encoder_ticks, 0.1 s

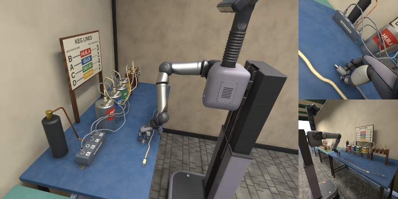R joints 89 2 38 101 28 58 -39, 429 56 13, 3 9 -100, 100 0 3, 9, tips 13 28 104, 20 51 106, 6 48 105, -8 36 47. Torso joints 810. Base. Camera 289 812 726, 14 -86 -48, -98 -19 5
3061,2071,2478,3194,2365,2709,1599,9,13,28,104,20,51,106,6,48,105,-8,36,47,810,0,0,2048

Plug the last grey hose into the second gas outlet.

3091,2062,2487,3220,2389,2729,1585,0,14,44,99,18,42,102,5,40,102,-8,36,47,810,0,0,2048
